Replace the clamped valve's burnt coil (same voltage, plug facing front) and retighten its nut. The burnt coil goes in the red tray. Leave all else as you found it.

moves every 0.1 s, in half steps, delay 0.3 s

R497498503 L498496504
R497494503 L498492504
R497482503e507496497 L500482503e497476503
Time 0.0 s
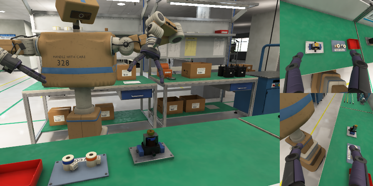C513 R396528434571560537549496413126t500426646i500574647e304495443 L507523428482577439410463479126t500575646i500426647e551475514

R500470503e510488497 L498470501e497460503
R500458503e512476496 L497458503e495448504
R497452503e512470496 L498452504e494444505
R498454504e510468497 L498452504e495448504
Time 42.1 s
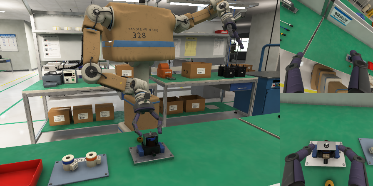C513 R509579408519564426403500475059t500462646i500538646e441526458 L627488485510577437427463443126t500575646i500426647e627434582

R500498503t500512498i500483497
Rt500525493i500464488
Rt500531489i500455480
R498494501t500525492i500462485
R498476501t500523493i500466488
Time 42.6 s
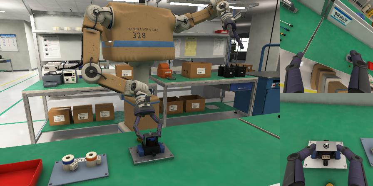C513 R510581407519564426403500475051t500465646i500533647e441526459 L627488485510577437427463443126t500575646i500426647e627435583

R499452498t500520495i500470490
R499432498t500519495i500472491
R496422501t500517496i500474492e518500501
R484436500500500500500i500475493e509516539
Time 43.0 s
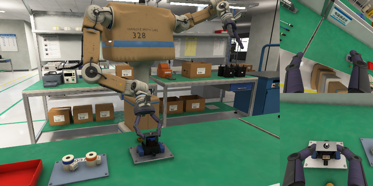C513 R510579407520564426403500475048t500467646i500532646e441526459 L627488485510577437427463443126t500575646i500426647e627435583

R466458496t500516496e488522558
R438480491e456516554
R416498485e425508547
R402508481i500476493e403494532
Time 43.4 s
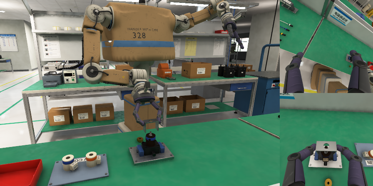C513 R509565407520565427403501474049t500467646i500532646e442527460 L627488485510577437427463443126t500575646i500426647e627435583

R400512481e389478509
R413528485e399468496
R436548490e424470495
R461572496e463484502
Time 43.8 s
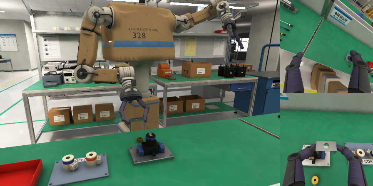C513 R493563404520565426403500474049t500467646i500532646e427528470 L627488485510577437427463443126t500575646i500426647e627434582

R482588499e495498507
R493584501e515508509
R497572503e521510506
R497550503
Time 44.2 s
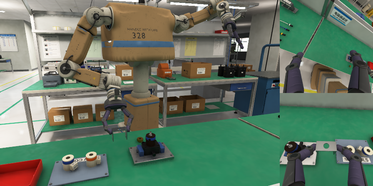C513 R479574401520564426403500474049t500467646i500532646e411523470 L627488485510577437427463443126t500575646i500426647e627435583

R497532503t500512498i500481496
R498514501t500504499i500493499
Rt500499500i500501500
Rt500497500i500503500
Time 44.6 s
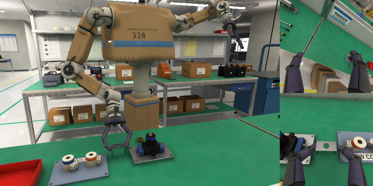C513 R478590401520564426403500474049t500467646i500532646e415525471 L627488485510577437427463443126t500575646i500426647e628435582

Rt500496500i500505500
Rt500489500i500512500
Rt500492500i500510500
Ri500507500
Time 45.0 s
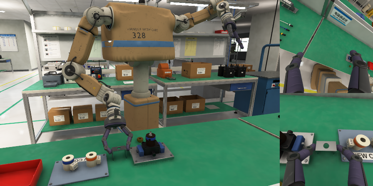C513 R478592402520564426403500474053t500464646i500534647e416525472 L627488485510577437427463443126t500575646i500426647e628435582

R497496503i500502500
R494480515
R490462529
R490450536
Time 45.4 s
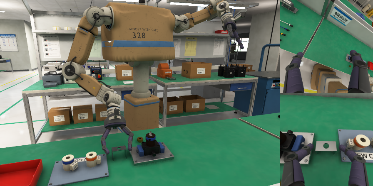C513 R478592401520564426403500474072t500455646i500544647e416525472 L627488485510577437427463443126t500575646i500426647e628435582

R499448537t500505500i500495500
R518458532500498500500
R541470526500494500500t500505500e525512506
R566476524497490500500t500501500i500499500e545520502
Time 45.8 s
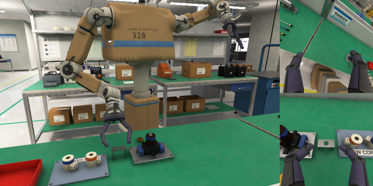C513 R477586407520565426403500474072t500455646i500544647e411524474 L627488485510577437427463443126t500575646i500426647e628435583

R580478523497490500500t500509499i500487498e561524505
R582482522500490500500t500502500i500497500
R578484520500488500500t500510499i500486498
R566492509500490500500t500497501i500504501
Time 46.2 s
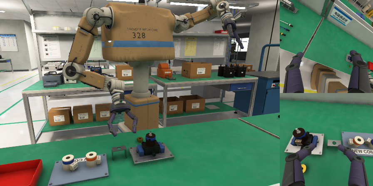C513 R486578413523564427405500470063t500460646i500540647e416526476 L627488485510577437427463443126t500575646i500426647e627434582

R551502493500494500500t500498500i500503500
R534514475i500506501
R521522462t500507500i500493500
R511524463t500512500i500488500e509496472
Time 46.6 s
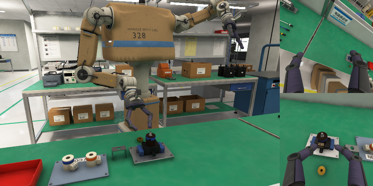C513 R503576416528564429407500463046t500467646i500530646e429530477 L627488485510577437427463443126t500575646i500426647e627434582

R506520469t500512500
R502510483t500510498i500485497
R497500497502498499500t500521492i500468486
R497498500t500522491i500466485
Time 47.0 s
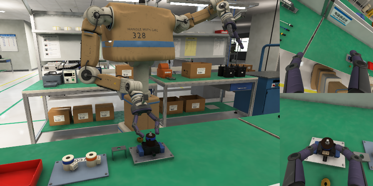C513 R509580409529564429408499462043t500470646i500530647e434530473 L627488485510577437427463443126t500575646i500426647e627434582

R497498500t500522492i500468486
Rt500521492i500470488
Rt500520493i500471488
R498494501t500519493i500472489
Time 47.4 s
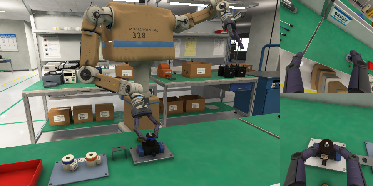C513 R510582407530565430408500461030t500476645i500523646e434530471 L627488485510577437427463443126t500575646i500426647e627435583

R498476501i500473489
R498452501t500518494i500473490
R497432500
R497420500
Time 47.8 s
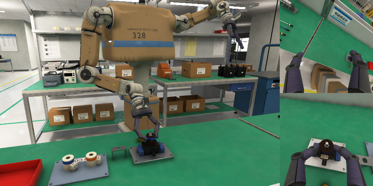C513 R510582407530565430408500461030t500476645i500523646e434530471 L627488485510577437427463443126t500575646i500426647e627435583

R490424498i500474490e509496482
R482440494498504501500t500517494i500475491e506496482
R462466487498506501500t500516494i500477491e489496486
R441488478500510500500t500516495i500477492e462494492
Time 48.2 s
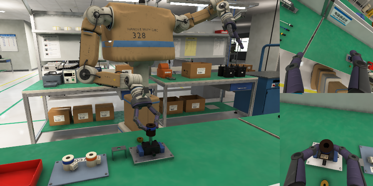C513 R510569407530565430408500461030t500476645i500523646e434529470 L627488485510577437427463443126t500575646i500426647e627435583

R419504470500514500500t500515495i500478492e442488495
R404510467499516498500t500516495e427480495
R400510465499516498500
R399512464498516501500
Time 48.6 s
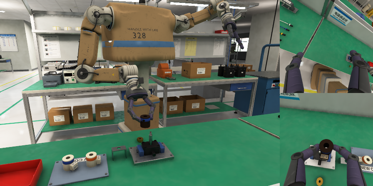C513 R502561404527565429406500465031t500476645i500523646e430528467 L627488485510577437427463443126t500575646i500426647e627435582

R399512464498514501500t500515495i500479493
R400510465500514500500e425460493
R399510464500516500500e431456491
R397510462500516500500
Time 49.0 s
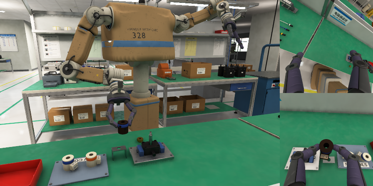C513 R481564396518564425403500476031t500476646i500523646e414523467 L627488485510577437427463443126t500575646i500426647e628435583

R400510465500516500500
R400512465500516500500
R400510465500516500500t500514495i500480493e459460494
R403510465500516500500
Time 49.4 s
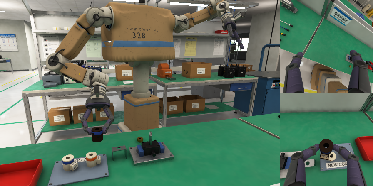C513 R459567388510564424401500487031t500476646i500523646e399514466 L627488485510577437427463443126t500575646i500426647e628435583

R404510464500516500500e480484511
R401510464500516500500e493504529
R403510465500516500500e505516535
R401508467500516500500e514524530
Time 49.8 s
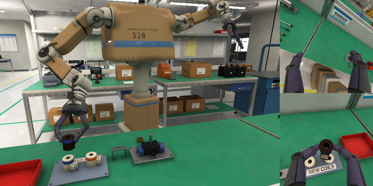C513 R437570380501564423400500499031t500476646i500523646e390506466 L626488485510577437427463443126t500575646i500426647e628435583

R401510467500516500500e519526521
R407510467500514500500e515516503
R426506472500512500500e513510494
R448502483498508501500e513512494
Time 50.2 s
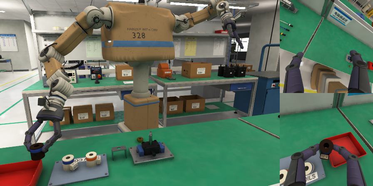C513 R416572372492564424401500510031t500476646i500523646e390508472 L626488485510577437427463443126t500575646i500426647e628435583

R474500493498504501500e509508498
R492496499
R500496503500502500500
hold
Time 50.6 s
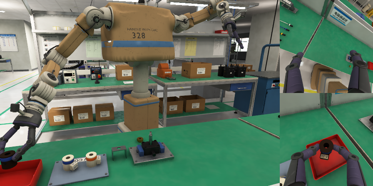C513 R399575366486564425402500519031t500476646i500523646e393511472 L626488485510577437427463443126t500575646i500426647e628435582

hold
hold
hold
R501496502
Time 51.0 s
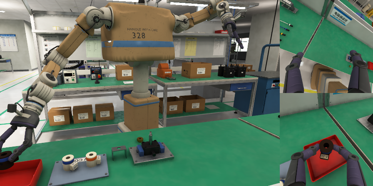C513 R398575366485564425402500520031t500476646i500523646e394512472 L626488485510577437427463443126t500575646i500426647e627435583

R503496500
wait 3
R494524505
R489552506
R491562505
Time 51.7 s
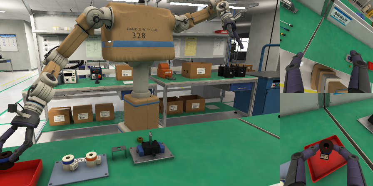C513 R398575366485564425402500520031t500476646i500523646e394512472 L626488485510577437427463443126t500575646i500426647e627435583

R495562504
R497550505
R498530504t500511496i500484495
R500514503t500504499i500495499
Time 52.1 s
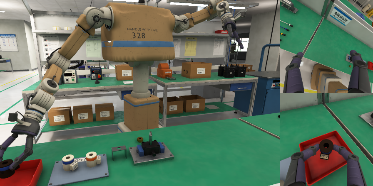C513 R397584366485564425402500520031t500476646i500523646e398515470 L626488485510577437427463443126t500575646i500426647e627435583

R498502501500502500500t500499500i500501500
Rt500497500i500503500
R500498503t500495500i500505500
Rt500490500i500511500
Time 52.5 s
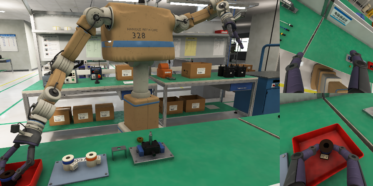C513 R397592366485564425402500520032t500475646i500524646e403518468 L626488485510577437427463443126t500575646i500426647e627435583

Rt500492500i500509500
hold
R498492501i500502500
R498470501
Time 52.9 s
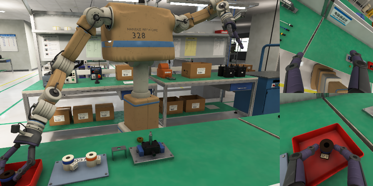C513 R397593367484564425402500521043t500470646i500529646e403518468 L626488485510577437427463443126t500575646i500426647e627435583

R501444502e466480515
R505436503500502500500e464478516
R513440507500508500500i500499500e477488516
R533460515500518500500t500506499i500491499
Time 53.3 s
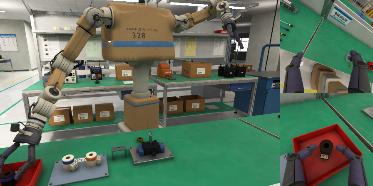C513 R396590367484564425402500521053t500465646i500535646e402517469 L626488485510577437427463443126t500575646i500426647e627435583

R553484524500530500500t500500501i500499500
R576498534498542501500t500508499i500488498
R594502543498550501500t500499501i500503501e590542466
R601506549500554500500e612534438
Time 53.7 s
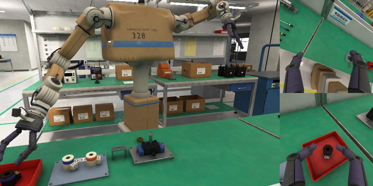C513 R400579368479564427404500528051t500465646i500533646e398515473 L626488485510577437427463443126t500575646i500426647e627435583

R600506548500554500500
R577502535501542502500
R557496523500530503500
R547494514498526501500e625506492
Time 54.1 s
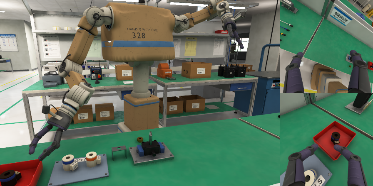C513 R418579377455565438419500559045t500468646i500530646e416524467 L627488485510577437427463443126t500575646i500426647e627434582

R540496514498526501500e649502516
R539502525503524503500e642488514
R540504527503524503500e620472499
R529502517500518503500e578472488
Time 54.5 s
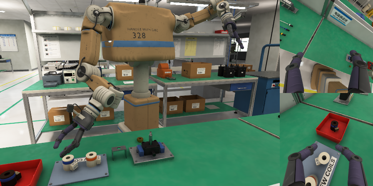C513 R433580383442565451436502577049t500467646i500533647e441526459 L627488485510577437427463443126t500575646i500426647e627435583

R513500510e537484491
hold
R496498501
hold
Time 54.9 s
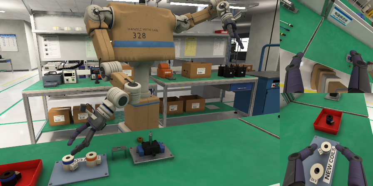C513 R441580387434564462450500587049t500467646i500533647e465523460 L627488485510577437427463443126t500575646i500426647e627435583

hold
hold
R496498501
R494498499
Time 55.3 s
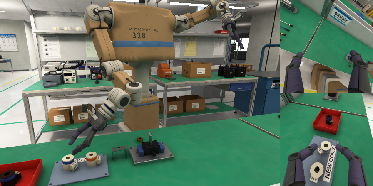C513 R441580388433564462451500587049t500467646i500533647e466522460 L627488485510577437427463443126t500575646i500426647e627435583

hold
hold
R497500500
R493512498
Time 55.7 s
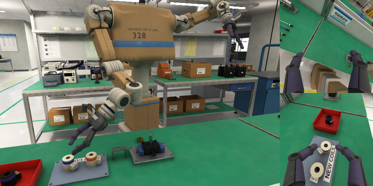C513 R441580388433564462450500587049t500467646i500533647e466522459 L627488485510577437427463443126t500575646i500426647e627435583

R486526496t500501500i500499500
R482532494
R484532493
R488528494
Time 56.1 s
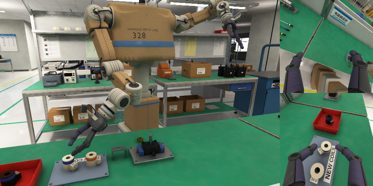C513 R440582387433564462451500587049t500467646i500533647e466522459 L627488485510577437427463443126t500575646i500426647e627435583

R489522496t500506500i500495500
R493512498
Rt500506500i500495500
Rt500506500i500495500
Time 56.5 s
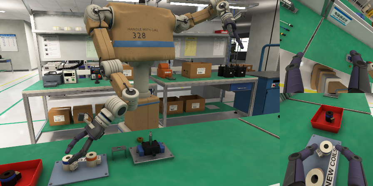C513 R437589385433564462451500587048t500468646i500532647e466521456 L627488485510577437427463443126t500575646i500426647e627435583

R497498503i500495500
Rt500504499i500495499
Rt500512496i500482494
Rt500520492i500470488
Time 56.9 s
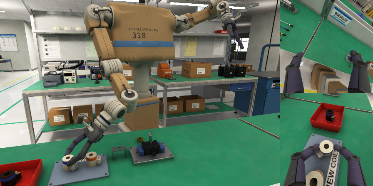C513 R437591385433564462450500587036t500474646i500527647e466520455 L627488485510577437427463443126t500575646i500426647e627435583

Rt500520492i500471488
R498494501i500473490
R498472501500498500500t500518493i500474490
R500450503500494500500t500517494
R508442507500478500500i500475491
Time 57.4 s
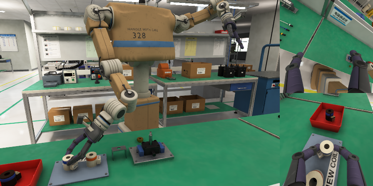C513 R437591385433564462450500587030t500477646i500524646e465520455 L627488485510577437427463443126t500575646i500426647e627435583

R519440511500458500500e462538580
R524440514500446500500t500516494i500476491e461534595
R527442514500440500500e464524599
R533450515498436501500e453518592
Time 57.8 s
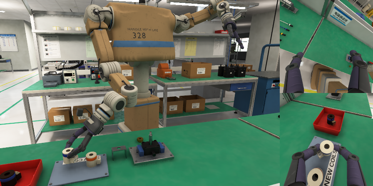C513 R438582385437564457444500583030t500478646i500524646e462525462 L627488485510577437427463443126t500575646i500426647e627435583

R538462515497438503500e432512575
R547476516498438501500
R553486519500436500500
R558492520499436498500
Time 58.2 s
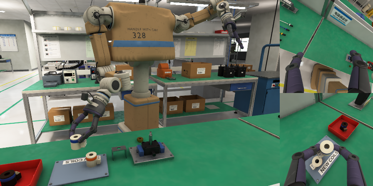C513 R446570388461565435414500551030t500477646i500524646e453531483 L627488485510577437427463443126t500575646i500426647e627435583

R560494521499434498500
R560494521499434498500
R560494521500434497500
R559496519502434499500
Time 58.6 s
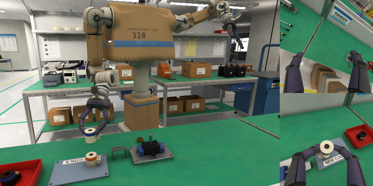C513 R458567391494564424400499507030t500477646i500524646e435531494 L627488485510577437427463443126t500575646i500426647e627434582

R559498519502434499500e419470434
R559496519502434499500
R559496519503434497500
R562494519503434497500
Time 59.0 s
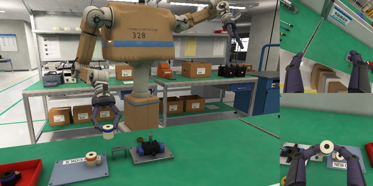C513 R473565395530564429408499460030t500477646i500524646e415526492 L627488485510577437427463443126t500575646i500426647e628435582

R565494520503436500500
R577496523503444500500
R587498525503458500500
R576498521502476499500
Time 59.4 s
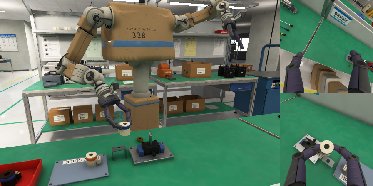C513 R487564400559564451437499422030t500477646i500524646e406521475 L627488485510577437427463443126t500575646i500426647e628435582

R558498518502488499500
R530498512
hold
hold
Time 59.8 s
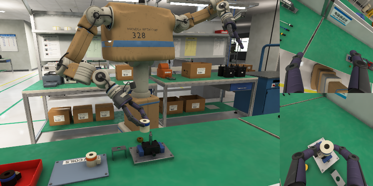C513 R505564405571564472464499407030t500478646i500524646e413521461 L627488485510577437427463443126t500575646i500426647e628435583

hold
hold
hold
R498510501
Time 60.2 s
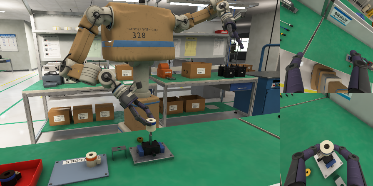C513 R509564406572565474466500406030t500477646i500524646e416522461 L627488485510577437427463443126t500575646i500426647e628435583

R498522501
R497524503
R497524503
R498526501
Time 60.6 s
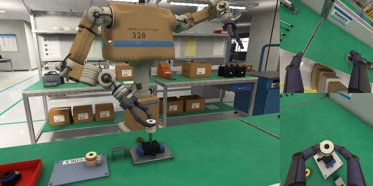C513 R509566406572565474466500406030t500477646i500524646e417522461 L627488485510577437427463443126t500575646i500426647e628435583

R498530501
R498534501
R498536501
R498528501
